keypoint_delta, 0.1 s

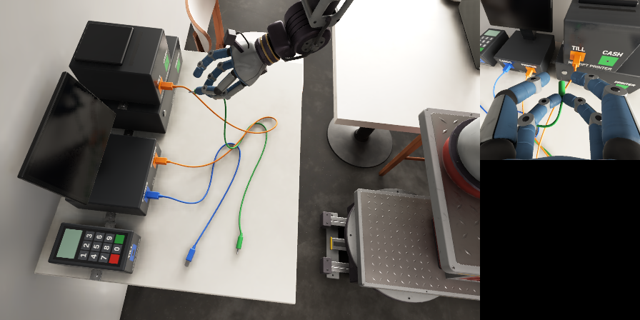R -56 584 451, -81 57 -13, -15 1 99, 28, tips 18 -21 147, 18 23 146, -18 11 146, -18 -6 146. Camera 759, 4 91 41, 100 -4 0

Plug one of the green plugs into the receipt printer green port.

R490504533490500531505500532t500500500i500500500m500491496r500508497
